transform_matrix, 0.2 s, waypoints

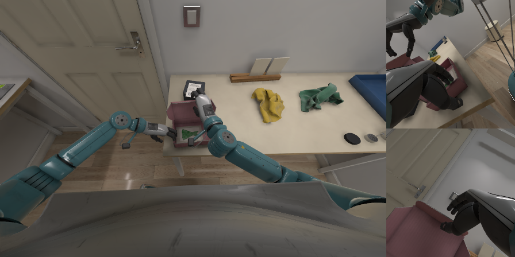R 468 -24 220, 72 27 -64, 66 4 75, 35, tips 15 24 124, 21 75 125, 4 74 125. L 381 111 62, 1 -21 -98, -8 97 -21, 50, tips 15 -14 124, 21 -79 126, 4 -80 127. Base. Camera 110 -3 626, 50 -2 -86, -4 -100 0
right matrix: -0.230 0.660 0.715 0.468 0.962 0.043 0.270 -0.024 0.148 0.750 -0.644 0.220; gripper: 0.035; thumb: 0.015 0.024 0.124; index: 0.021 0.075 0.125; middle: 0.004 0.074 0.125
left matrix: -0.997 -0.079 0.012 0.381 -0.080 0.974 -0.213 0.111 0.005 -0.213 -0.977 0.062; gripper: 0.050; thumb: 0.015 -0.014 0.124; index: 0.021 -0.079 0.126; middle: 0.004 -0.080 0.127
base: 0.000 0.000 0.000

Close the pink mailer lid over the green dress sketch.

right matrix: -0.278 0.747 0.603 0.461 0.951 0.125 0.284 -0.033 0.137 0.653 -0.745 0.234; gripper: 0.051; thumb: 0.015 0.014 0.124; index: 0.021 0.080 0.125; middle: 0.004 0.080 0.125
left matrix: -0.994 -0.108 0.001 0.387 -0.106 0.973 -0.203 0.112 0.021 -0.202 -0.979 0.092; middle: 0.004 -0.080 0.126
